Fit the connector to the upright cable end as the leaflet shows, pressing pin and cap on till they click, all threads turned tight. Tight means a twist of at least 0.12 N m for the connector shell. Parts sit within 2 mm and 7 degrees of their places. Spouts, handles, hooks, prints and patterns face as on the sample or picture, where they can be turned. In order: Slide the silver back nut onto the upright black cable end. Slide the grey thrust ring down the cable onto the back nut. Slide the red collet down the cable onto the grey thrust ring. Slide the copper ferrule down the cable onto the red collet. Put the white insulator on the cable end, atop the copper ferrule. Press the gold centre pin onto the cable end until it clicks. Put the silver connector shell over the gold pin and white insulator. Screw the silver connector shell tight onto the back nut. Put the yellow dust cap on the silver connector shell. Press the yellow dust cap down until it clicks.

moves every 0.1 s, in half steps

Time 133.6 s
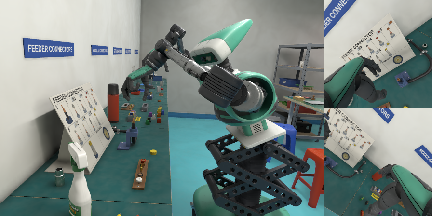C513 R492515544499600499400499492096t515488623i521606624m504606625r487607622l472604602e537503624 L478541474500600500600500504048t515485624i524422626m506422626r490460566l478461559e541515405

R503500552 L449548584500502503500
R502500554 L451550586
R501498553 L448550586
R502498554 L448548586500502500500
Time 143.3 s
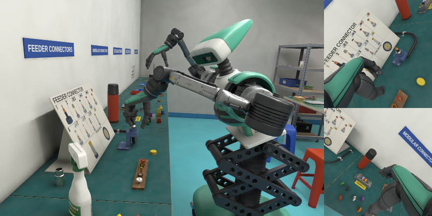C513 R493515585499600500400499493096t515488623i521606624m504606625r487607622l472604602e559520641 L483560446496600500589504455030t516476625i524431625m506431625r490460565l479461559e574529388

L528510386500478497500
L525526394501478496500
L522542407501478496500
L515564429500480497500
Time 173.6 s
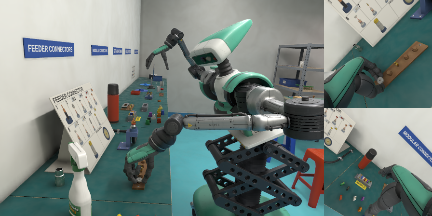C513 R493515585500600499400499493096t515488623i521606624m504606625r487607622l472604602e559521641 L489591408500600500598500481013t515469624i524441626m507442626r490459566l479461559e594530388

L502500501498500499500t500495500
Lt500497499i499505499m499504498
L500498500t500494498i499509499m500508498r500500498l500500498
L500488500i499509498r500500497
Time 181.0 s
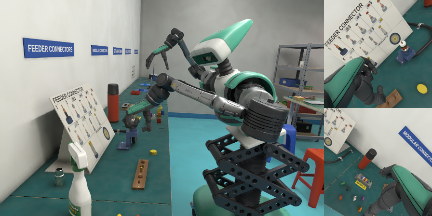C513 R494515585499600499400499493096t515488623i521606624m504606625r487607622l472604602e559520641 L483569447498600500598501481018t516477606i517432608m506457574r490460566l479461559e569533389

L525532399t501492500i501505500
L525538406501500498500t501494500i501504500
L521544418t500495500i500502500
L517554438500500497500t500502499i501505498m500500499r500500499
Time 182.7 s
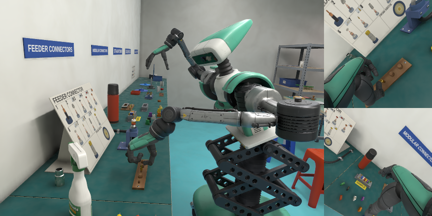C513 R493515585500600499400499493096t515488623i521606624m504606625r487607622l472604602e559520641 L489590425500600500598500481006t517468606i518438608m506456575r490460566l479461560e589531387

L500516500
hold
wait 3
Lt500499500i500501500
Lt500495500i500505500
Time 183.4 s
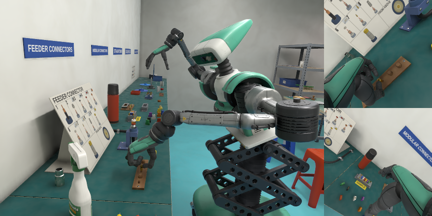C513 R493515585500600499400499493096t515488623i521606624m504606625r487607622l472604602e559520641 L489592425500600500598500481006t517468606i518438608m506456575r490460566l479461560e589531387

hold
Li500505500
Li500505500
Li500505500
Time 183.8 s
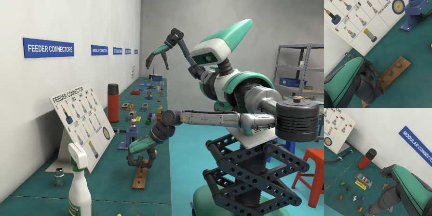C513 R493515585500600499400499493096t515488623i521606624m504606625r487607622l472604602e559520641 L489592425500600500598500481000t517463606i518443608m506457574r490460566l479461560e589531387

Lt500499500i501505500
Lt500498500i500504500
Lt500501499i500501499
Lt501499498i501502498m500500498r500500499l500500498
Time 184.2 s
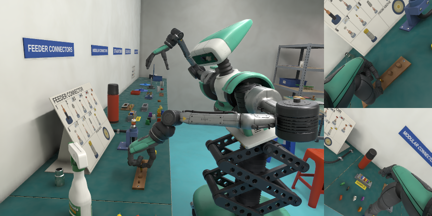C513 R494515585500600499400499493096t515488623i521606624m504606625r487607622l472604602e559520641 L489592425500600500598500481000t517463607i519447608m506457574r490460566l479461560e589531387

Lt501497497i501504497m500500497r500500497l501500497
L500488500i501503498m500500497
L500474500t500496499i500504499m500500497r500500497l501499497
L498454513m500500497r500500497
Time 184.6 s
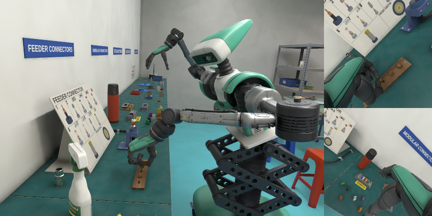C513 R493515585500600499400499493096t515488623i521606624m504606625r487607622l472604602e559520641 L489590425500600500598500481000t518463605i519448607m506457571r490460563l479461557e589531387

L494438528m500500497l500500498
L486434552t501495499i501504498m500500497r500500497l500500498
L482436571t501495498m500500497l500500498
L477438588m500500497r500500497l500499498
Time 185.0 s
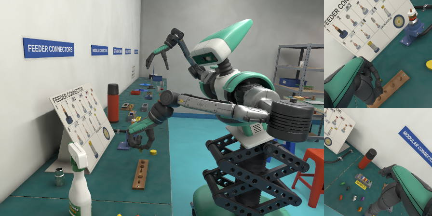C513 R494515585499600499400499493096t515488623i521606624m504606625r487607622l472604602e559520641 L486577434500600500598500481000t518462606i519448608m506456567r490460560l479460554e583532387

L473440597e409506512
L472442601m500500497r500499498l500499498e401500519
L473442602e398496526
L475448601e400494533
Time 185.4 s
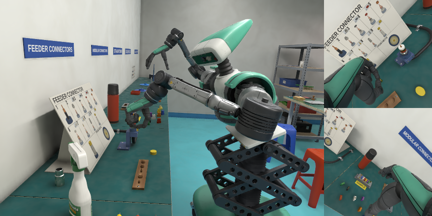C513 R494515585500600499400499493096t515488623i521606624m504606625r487607622l472604602e559520641 L481566454501600500598499481000t518462606i519448608m506456564r490459558l478459552e563533391

L474456598m500499499r499499499l500499499
L475472594
L478488586500500503500
L483500567r500499499
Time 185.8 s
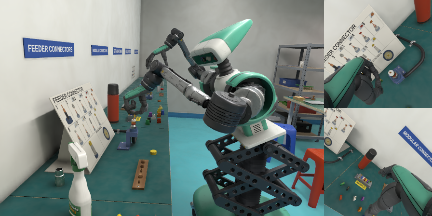C513 R493515585499600499400499493096t515488623i521606624m504606625r487607622l472604602e559520640 L476560474500600500598500481000t518462606i519448608m506455563r490458557l478458551e545532400

L488506546
L495506524
hold
hold
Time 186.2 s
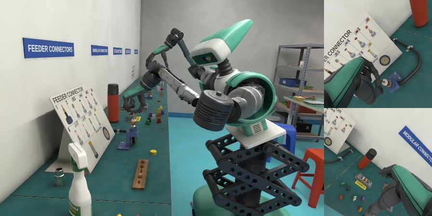C513 R493515585500600499400499493096t515488623i521606624m504606625r487607622l472604602e559520640 L474560480500600500598500481000t518462606i519448608m506455563r490458556l478458551e540532404

hold
L500504500503500502500
L498508499506500502500
L500512497508500503500
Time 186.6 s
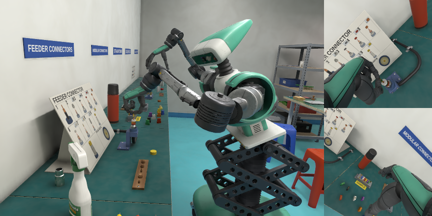C513 R493515585500600499400499493096t515488623i521606624m504606625r487607622l472604602e559521641 L474562480499600503598502481000t518462606i519448608m506455563r490458556l478458551e541533403

L500514497506500502500
L501514498
L500510500
hold
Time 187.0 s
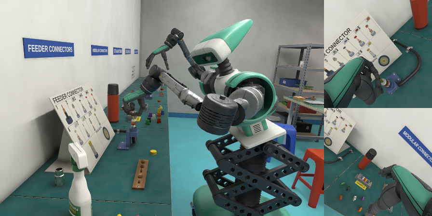C513 R494515585499600499400499493096t515488623i521606624m504606625r487607622l472604602e559520641 L474563480498600505598503481000t518462606i520448608m506455563r490458556l478458551e542534402

hold
hold
L503510500
L504516498
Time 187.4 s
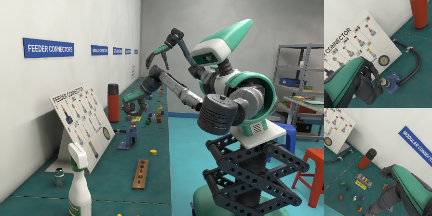C513 R494515585499600499400499493096t515488623i521606624m504606625r487607622l472604602e559521641 L474564480497600505598503481000t518462605i520448607m506455563r490458556l478458551e542534402

L502518497
L502522497t501497500m500500501
L502522497t501497499r500500501l501501501
L502522497
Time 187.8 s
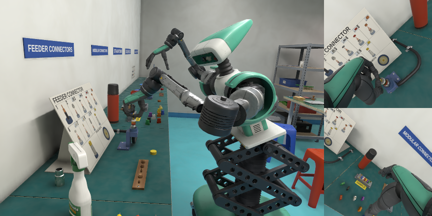C513 R494515585499600499400499493096t515488623i521606624m504606625r487607622l472604602e559520641 L474565479497600505598504481000t518462605i520447607m506455564r490458557l478458551e543535401

L502526497
L502530497m500500502r500500501l500500501
L502530497500500497500
hold
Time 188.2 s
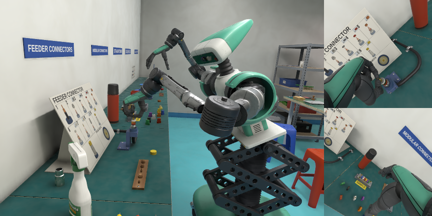C513 R494515585499600499400499493096t515488623i521606624m504606625r487607622l472604602e559520641 L474566479496600506598505481000t518462604i520447605m506456565r490458558l478459552e543535401

L502520497e501498498
L503508500
L502500501
L502494501
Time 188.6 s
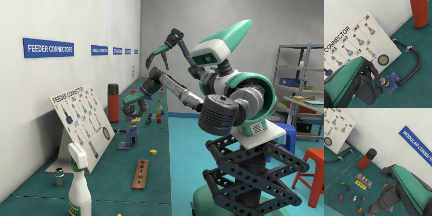C513 R493516585500600499400500493096t515488623i521606624m504606625r487607622l472604602e559521640 L474565480498600505598503481000t518462605i520448607m506455566r490458558l478459553e543534401

hold
Lt500495499
L500498500t500495498i501505497m500500499r500500499
hold
Lt500497498i500504497m500500498l500500499
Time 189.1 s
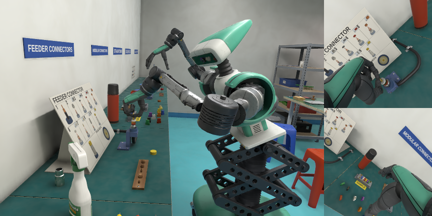C513 R494515585499600499400499493096t515488623i521606624m504606625r487607622l472604602e559521640 L474565479498600505598503481000t517462606i520448608m506455565r490458557l478459553e543534401

Lt500499499i500501499m500500501
L500496500t500501500i500499500m500500501r500500501l500500501
Lt500501500i500498500r500500501l500500501
L500496500t500502500i500498500
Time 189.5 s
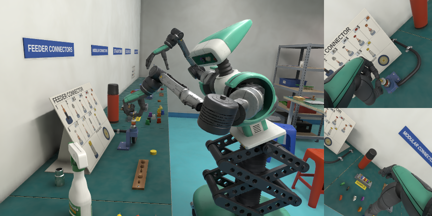C513 R494515585499600499400499493096t515488623i521606624m504606625r487607622l472604602e559521640 L474564480498600505598503481000t517463606i519446608m506455565r490458558l478459553e542534402

Lt501503500i500497500
L500496500t500506501i499493500m500500502r500500501l501501501
L503490500t500510501i498488500m500501505r500502503l501502503
L503484500t499514501i498484500m500500506r500503504l500500503
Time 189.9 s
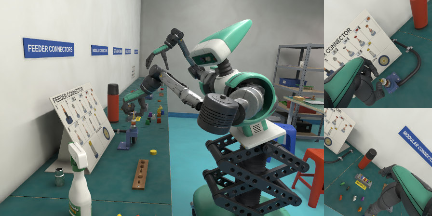C513 R493515585500600499400499493096t515488623i521606624m504606625r487607622l472604602e559521640 L474563480498600505598503481006t517469607i519440608m506456567r490459559l478460554e542534402

L502472501t499512500i498486500m500500505r500502504l500500503
L500464500m500500504r500500502l500500503
L500468500r500500502l500500502
L500478500r500500502
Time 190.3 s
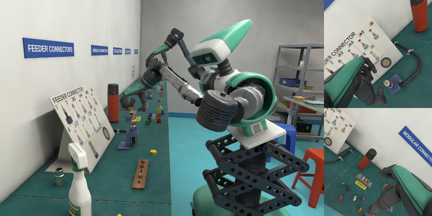C513 R494515585499600499400499493096t515488623i521606624m504606625r487607622l472604602e559521640 L474557480498600505598503481025t517481607i517426608m506456574r490460563l478460558e542532402

L500488500r500500502l500500501
L500496500r500499502l501501502
hold
Ll501501501
hold
Lt500502504i500497506m500500505
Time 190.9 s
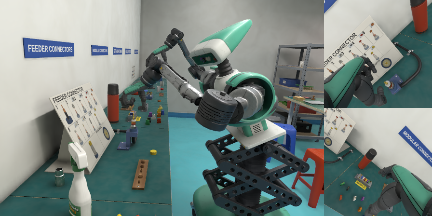C513 R493515585500600499400499493096t515488623i521606624m504606625r487607622l472604602e559521640 L474556480498600505598503481025t517481607i517426608m506456574r490460566l479461560e541531403

Lt501509512i501487514m499495523
Lt502520516i502476516m498472544
Lt499527512i504474509m498449544
Lt499522505i505486503m499451528
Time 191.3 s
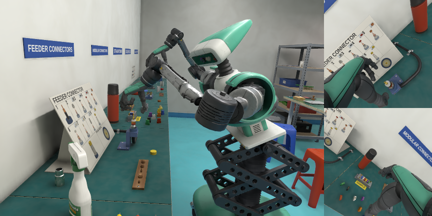C513 R493515585500600499400499493096t515488623i521606624m504606625r487607622l472604602e559521640 L474556480498600505598503481067t518499623i518402625m503433617r490460566l479461560e541531403

Li505496500m503461508
Lt498505499i504497500m502481501
hold
Lt499501500
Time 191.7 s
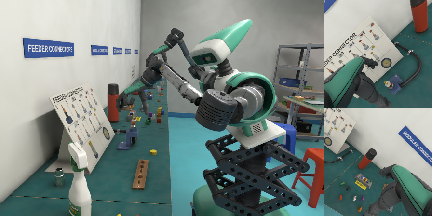C513 R493515585500600499400499493096t515488623i521606624m504606625r487607622l472604602e559521640 L474556480498600505598503481096t516512623i523395624m506395626r490460566l479461560e541531403

hold
L500500493t500489501i500509501m500505499
L500500480t500488501i500512501m500511499
L500502457t500486501i500512501m500511500
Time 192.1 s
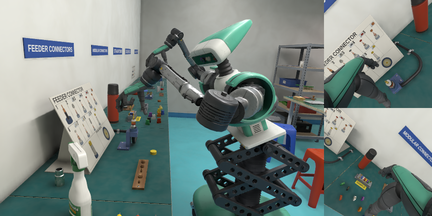C513 R493515585500600499400499493096t515488623i521606624m504606625r487607622l472604602e559521640 L474556478498600505598503481090t515506624i524402625m506399625r490460566l479461560e542532402

L498504429t500491501i500511500m500513500e548500469
L493504405498500499500i500510500m500512500e564496461
L490504390t500497498i500504500m500505500
L485506386t500498499i500503500m500504500
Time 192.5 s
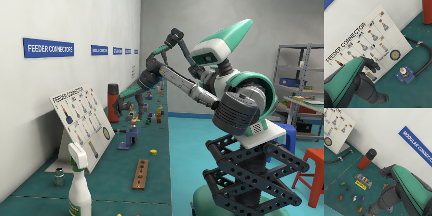C513 R494515585499600499400499493096t515488623i521606624m504606625r487607622l472604602e559520641 L472557460498600504598503481068t515496625i524414625m506413625r490460566l479461560e554531395

L481508386498500499500t500491500i500505500m500505500r500500499l500500499
L473506390t500499500i500502500m500502500r500500501l500500499
L464506391498500499500t500494500i500502500m500503500r499500500
L456506395497500498500t500500499i500499500m500499500r500500501l500500501
